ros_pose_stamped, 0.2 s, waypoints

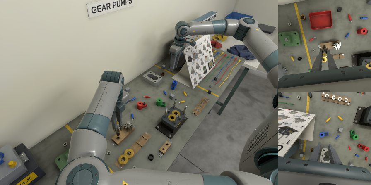R 662 -322 171, 0 0 -100, -3 100 0, 34. L 618 246 153, 0 0 -100, 0 -100 0, 19. Base. Camera 271 525 777, 45 -56 -69, -76 -65 4
right_pose: {position: {x: 0.6624, y: -0.3215, z: 0.1713}, orientation: {x: 0.014, y: -1.000, z: -0.001, w: 0.001}}
right_gripper: {position: 0.0336}
left_pose: {position: {x: 0.6177, y: 0.2462, z: 0.1529}, orientation: {x: 1.000, y: -0.002, z: -0.002, w: 0.001}}
left_gripper: {position: 0.0191}
base: {forward: 0.0000, left: 0.0000, turn_left: 0.000}

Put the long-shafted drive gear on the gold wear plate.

right_pose: {position: {x: 0.6622, y: -0.3216, z: 0.1711}, orientation: {x: 0.014, y: -1.000, z: -0.002, w: 0.001}}
left_pose: {position: {x: 0.6019, y: 0.2179, z: 0.2072}, orientation: {x: 1.000, y: -0.002, z: -0.002, w: 0.001}}
left_gripper: {position: 0.0000}
